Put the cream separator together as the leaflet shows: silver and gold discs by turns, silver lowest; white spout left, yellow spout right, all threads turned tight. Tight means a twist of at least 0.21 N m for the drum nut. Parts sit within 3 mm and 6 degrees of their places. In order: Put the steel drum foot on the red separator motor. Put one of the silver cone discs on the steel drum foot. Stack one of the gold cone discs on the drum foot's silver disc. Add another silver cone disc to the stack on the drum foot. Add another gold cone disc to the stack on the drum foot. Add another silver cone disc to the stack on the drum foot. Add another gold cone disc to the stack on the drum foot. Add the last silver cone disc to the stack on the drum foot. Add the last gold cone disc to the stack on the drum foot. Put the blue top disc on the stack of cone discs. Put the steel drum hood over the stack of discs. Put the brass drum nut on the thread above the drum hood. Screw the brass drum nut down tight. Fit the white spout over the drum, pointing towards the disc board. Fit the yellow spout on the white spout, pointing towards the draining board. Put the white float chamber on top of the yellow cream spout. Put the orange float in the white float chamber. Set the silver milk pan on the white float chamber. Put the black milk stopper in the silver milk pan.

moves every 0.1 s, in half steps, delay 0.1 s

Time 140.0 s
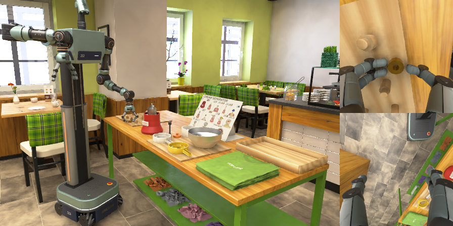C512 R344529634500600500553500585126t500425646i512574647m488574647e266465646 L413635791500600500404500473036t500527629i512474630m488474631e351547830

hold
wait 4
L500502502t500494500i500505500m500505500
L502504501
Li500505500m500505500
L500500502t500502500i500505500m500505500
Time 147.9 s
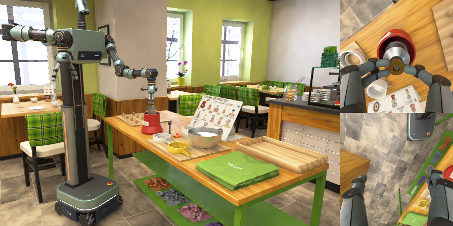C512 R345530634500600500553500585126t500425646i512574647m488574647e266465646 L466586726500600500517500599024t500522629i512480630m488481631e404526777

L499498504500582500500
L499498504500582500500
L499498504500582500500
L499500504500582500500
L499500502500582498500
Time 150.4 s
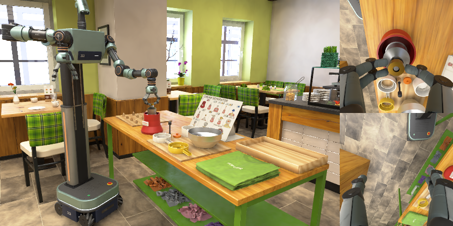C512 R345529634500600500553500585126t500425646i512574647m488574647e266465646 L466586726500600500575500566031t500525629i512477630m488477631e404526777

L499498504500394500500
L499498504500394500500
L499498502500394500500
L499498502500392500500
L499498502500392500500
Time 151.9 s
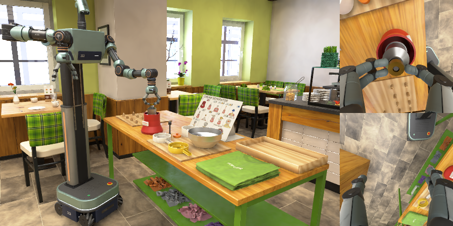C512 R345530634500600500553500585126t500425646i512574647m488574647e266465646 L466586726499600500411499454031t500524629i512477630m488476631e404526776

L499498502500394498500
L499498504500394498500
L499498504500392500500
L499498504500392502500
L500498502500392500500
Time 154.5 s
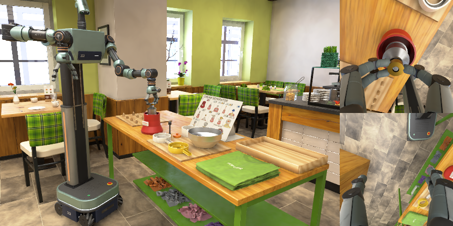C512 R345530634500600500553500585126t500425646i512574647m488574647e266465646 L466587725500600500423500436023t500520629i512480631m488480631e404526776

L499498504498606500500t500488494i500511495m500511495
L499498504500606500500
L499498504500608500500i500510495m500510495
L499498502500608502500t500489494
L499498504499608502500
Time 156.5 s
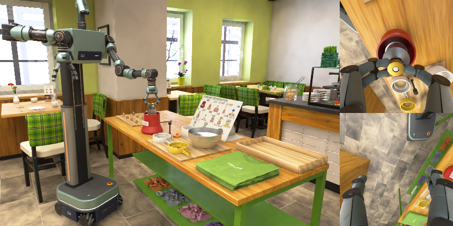C512 R345530634499600500553500585126t500425646i512574647m488574647e266465646 L466587726499600500599501488023t500520629i512480631m488480631e404526776

L499496502500572498500
L499496502500544498500
L499496502500520500500
hold
hold
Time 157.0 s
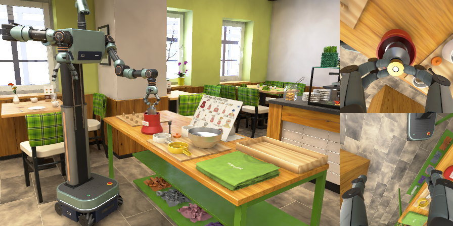C512 R345530634500600500553500585126t500425646i512574647m488574647e266465646 L466587726499600500592501462023t500520629i512480631m488480631e404525776

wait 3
L499494504
hold
hold
L499494504500496498500t500492496i500508496m500508497
L499494504500492498500t500497499i500503499m500503499
L499494502500482500500t500501500i500499500m500499500
L499496502500470500500t500502500i500498500m500498500
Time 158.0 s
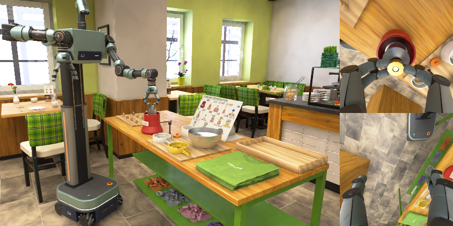C512 R345529634500600500553500585126t500425646i512574647m488574647e266465646 L466586726500600500596500471025t500522630i512479631m488479631e404526776

L499496504500440500500t500503500i500497500m500497500
L497498505500412500500
L497500505500398500500
L497500505500392500500i500499500
L499498502500394500500
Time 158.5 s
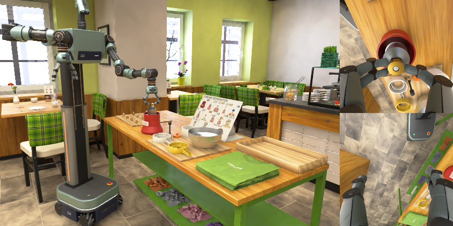C512 R345530634500600500553500585126t500425646i512574647m488574647e266465646 L466586726500600500591500542030t500524630i512477631m488477631e404526776

L499498502500394500500
L499498504500394500500
L499498504500392500500m500500499
L499498504500392500500
L497498503500394500500
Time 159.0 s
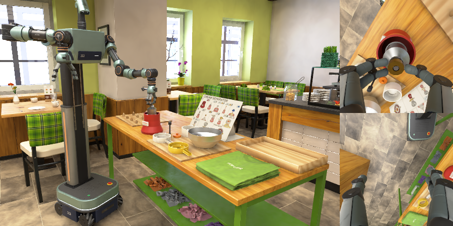C512 R345530634500600500553500585126t500425646i512574647m488574647e266465646 L466586726500600500518500598031t500525630i512477631m488477631e404526776

L497498503500392500500
L499498502500392500500
L499498504500394500500
L499498504500396500500
L499498502500394500500
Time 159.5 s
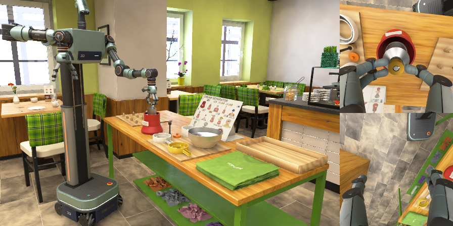C512 R345530634500600500553500585126t500425646i512574647m488574647e266465646 L465586726500600500423500564031t500525630i512477631m488477630e404526777

L499498502500392500500
L499498502500390500500
L499498502500394500500
L499498502500392500500
L499498502500394500500
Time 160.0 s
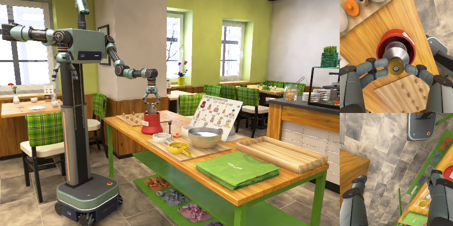C512 R345530634500600500553500585126t500425646i512574647m488574647e266465646 L465586726500600500402500482031t500525630i512477631m488477630e404526776

L499498502500392500500
L499498502500392500500
L499498502502392500500
L499498504502394500500
L501498504500394500500
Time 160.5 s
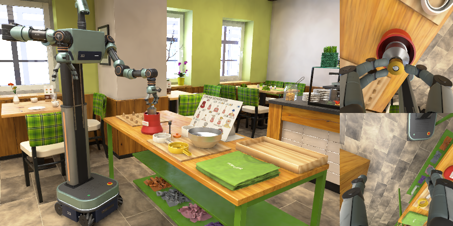C512 R345530634500600500553500585126t500425646i512574647m488574647e266465646 L465586726500600500469500405031t500525630i512477631m488477630e404526776

L501498504500394498500
L500498502500394500500
L499498502500398500500
L499498504500418500500
L499498504500440500500
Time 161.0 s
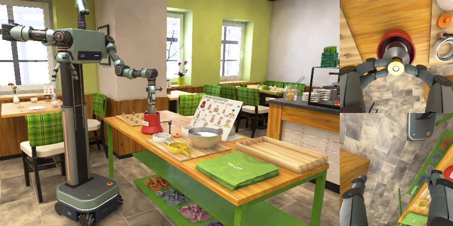C512 R345530634500600500553500585126t500425646i512574647m488574647e266465646 L466586726500600500546500411031t500525630i512477631m488477630e404526776

L499498502500468500500
hold
hold
hold
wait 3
L499500504
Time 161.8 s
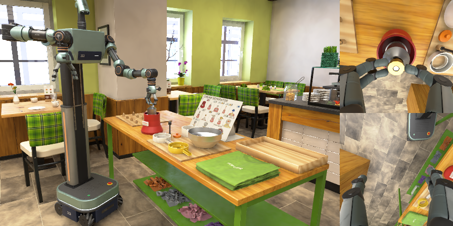C512 R345530634500600500553500585126t500425646i512574647m488574647e266465646 L466586725500600500558500418031t500525630i512477631m488477630e404526776

hold
hold
hold
L500498502500504500500t500495500i500506499m500505500
L500498502500508500500
L501498504500516500500t500501500m500505500
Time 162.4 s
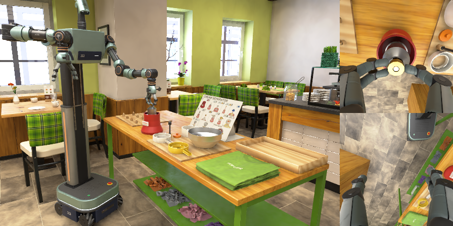C512 R345530634500600500553500585126t500425646i512574647m488574647e266465646 L466587725500600500556501417025t500522630i512480631m488480631e404525776

L499498504500530500500t500497497i500503498m500502498
L499498504498560500500t500489494i500507496m500507496
L499498502498588500500t500483490i500512493m500511493
L499498502500602498500t500484491i500512494m500512494
L499498502500606498500t500483491i500514494m500514494
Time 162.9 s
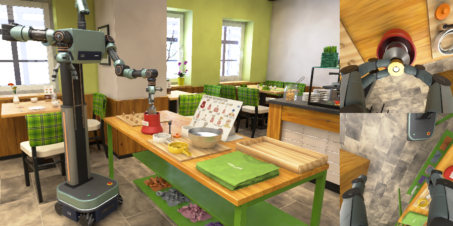C512 R345530634500600500553500585126t500425646i512574647m488574647e266465646 L466587726500600501489501401024t500521629i512481630m488480630e404526776

L499498502498606500500i500513494
L499498504498606500500m500513494
L499498504498608500500t500485492
L499498504500608500500t500486492i500512494m500512494
L499498504500610500500t500487493i500511495
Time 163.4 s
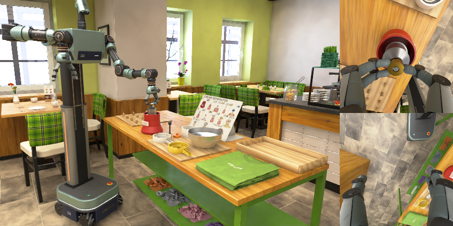C512 R345530634500600500553500585126t500425646i512574647m488574647e266465646 L466587726500600501412500452023t500521629i512481630m488480630e404526776

L499498504498608500500m500511495
L499498504498606500500
L499498504500604500500
L499498504500608500500
L499498504500606502500
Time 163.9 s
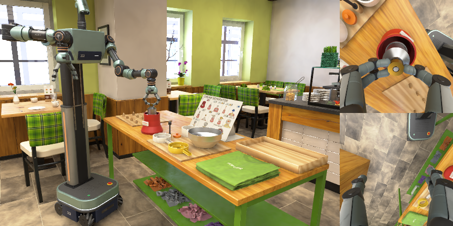C512 R345530634500600500553500585126t500425646i512574647m488574647e266465646 L466587726501600500410500544023t500521629i512481630m488480630e403526777

L499498504500606502500t500488494i500510496
L499498504500608500500
L499498504500606500500
L499498504500608500500
L501498504500608502500
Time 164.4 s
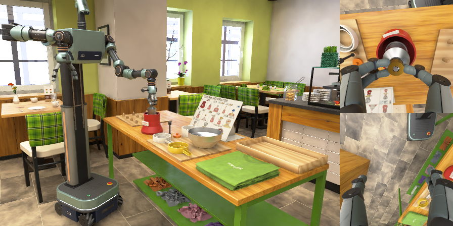C512 R345530634500600500553500585126t500425646i512574647m488574647e266465646 L466587726500600500475500597023t500521629i512481630m488480630e403526777

L501498504500608502500
L501498504500608500500
L501498504500608500500
L499498504500608500500
L499498504500606500500
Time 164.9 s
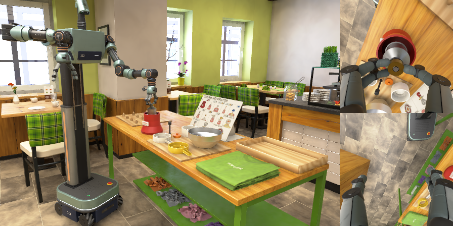C512 R345530634500600500553500585126t500425646i512574647m488574647e266465646 L466587726500600500573501568023t500521629i512481631m488480630e404526777

L500498502500608498500
L500498502500606498500
L499498502500608500500
L499498502500602500500
L499498502500584500500
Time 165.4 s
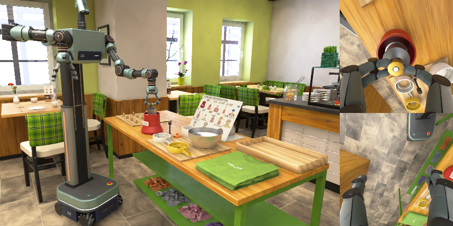C512 R345530634500600500553500585126t500425646i512574647m488574647e266465646 L466587726499600500599501490023t500521629i512481631m488480630e404526776

L499498502500560498500
L499498504500532498500
hold
L499498504500502500500
hold
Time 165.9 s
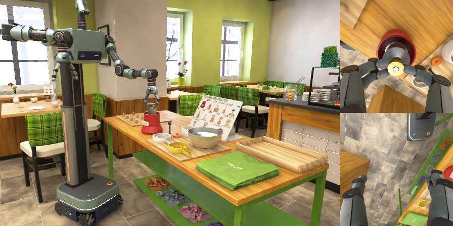C512 R345530634500600500553500585126t500425646i512574647m488574647e266465646 L466587726500600500593501462023t500521629i512481631m488480630e404526776

hold
L499498504500496498500t500491496i500507497m500508496
L499498504500490498500t500497499i500503499m500503499
L499498502500482500500t500501500i500499500m500499500
L500498502498470500500t500502500i500498500m500498500
L500498502498442500500t500503500i500496500m500497500
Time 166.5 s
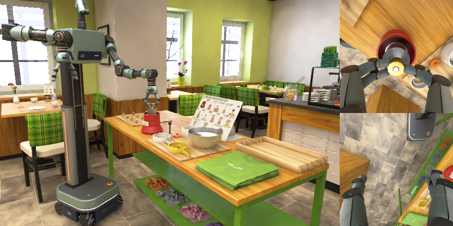C512 R345530634500600500553500585126t500425646i512574647m488574647e266465646 L466587726500600501596500471025t500522630i512480631m488479631e404526776

L499498504500412500500
L499498504500398500500
L499498502500392500500
L499498502500392500500
L499498504500394500500
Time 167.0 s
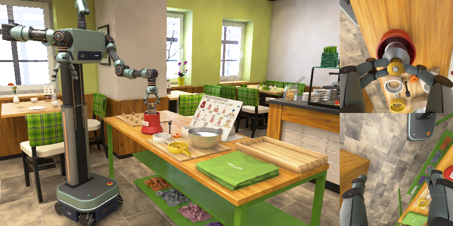C512 R345530634500600500553500585126t500425646i512574647m488574647e266465646 L466587726500600500586500550031t500525630i512477631m488477631e404526777

L497498505500392500500
L497498505500394500500
L499498502500394500500
L499498502500392500500
L499498502500392500500
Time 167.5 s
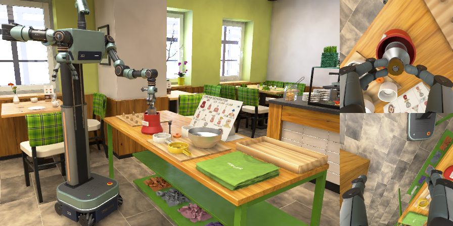C512 R345530634500600500553500585126t500425646i512574647m488574647e266465646 L466587726500600500508500600031t500525630i512476631m488477631e404526777

L499498502500394500500
L499498502500392500500
L499498502500394500500
L499498502500394500500
L499498502500392500500
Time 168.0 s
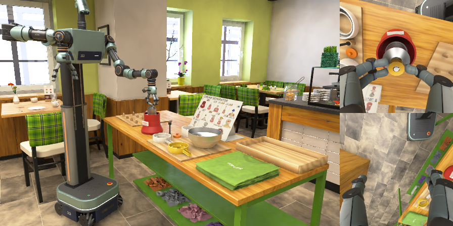C512 R345530634500600500553500585126t500425646i512574647m488574647e266465646 L466587726500600500423500563031t500525630i512476631m488477631e404526776

L499498502500392500500
L499498504500394500500
L499498504500394500500
L499498504500394500500
L499498502500392500500
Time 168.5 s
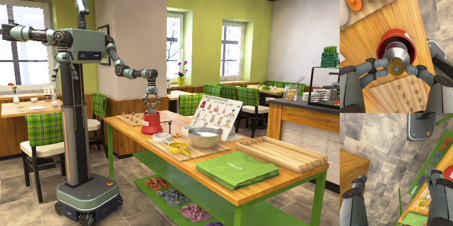C512 R345530634500600500553500585126t500425646i512574647m488574647e266465646 L466587726500600500404500472031t500525630i512476631m488477631e404526777

L499498502500392500500
L500498502500392500500
L500498502500394500500
L499498504502394500500
L499498504502394500500
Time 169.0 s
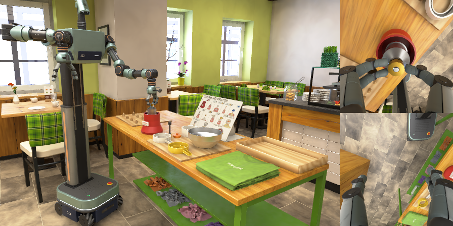C512 R345530634500600500553500585126t500425646i512574647m488574647e266465646 L466587726499600500469500405031t500525630i512476631m488477631e404526776

L499498502500394498500
L500498502500396498500
L499498502500418500500
L499496504500440500500
L499498504500470500500
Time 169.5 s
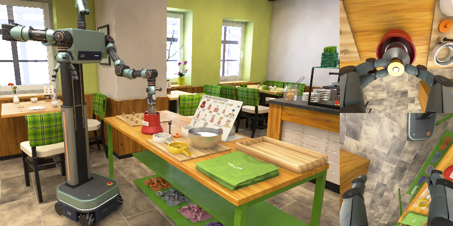C512 R345530634500600500553500585126t500425646i512574647m488574647e266465646 L466587726500600500551500414031t500525630i512476631m488477631e404526776

hold
hold
hold
L499496502500504500500t500494500i500505500m500505500
L499496502500508500500
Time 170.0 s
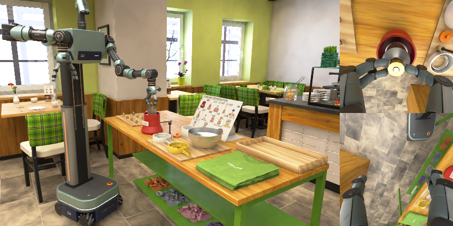C512 R345530634500600500553500585126t500425646i512574647m488574647e266465646 L466587726500600500558500418031t500525630i512477631m488477631e404526776

L499498502498516500500t500499500i500505500m500505500
L499498502498530500500t500494496i500504497m500504497
L499498504500560500500t500487492i500509495m500509495
L499498502500590500500t500482489i500512493m500513493
L499496502500604500500t500483490
